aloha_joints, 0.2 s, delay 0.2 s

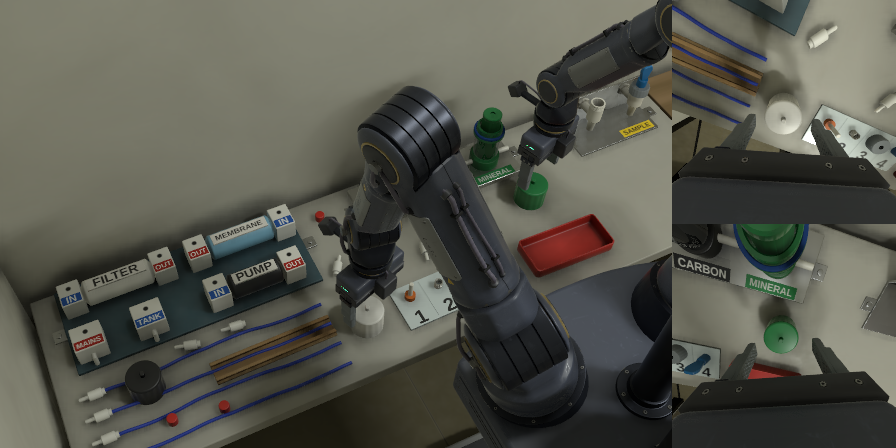R joints -33 46 -28 108 0 34 -8, 437 -122 83, 0 0 -100, 35 -94 0, 80. L joints -1 26 -22 131 -29 19 29, 316 289 68, 0 0 -100, 34 -94 0, 80. Torso joints 570. Base. Camera -337 638 1281, 55 -24 -80, -41 -91 0
[-0.015, 0.462, -0.387, 2.293, -0.509, 0.339, 0.499, 0.72, -0.570, 0.806, -0.483, 1.878, -0.005, 0.593, -0.142, 0.72, 0.570, 0.000, 0.000, 0.000]

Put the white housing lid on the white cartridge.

[0.012, 0.655, -0.423, 2.272, -0.526, 0.155, 0.526, 0.72, -0.570, 0.806, -0.483, 1.879, -0.005, 0.592, -0.142, 0.72, 0.570, 0.000, 0.000, 0.000]
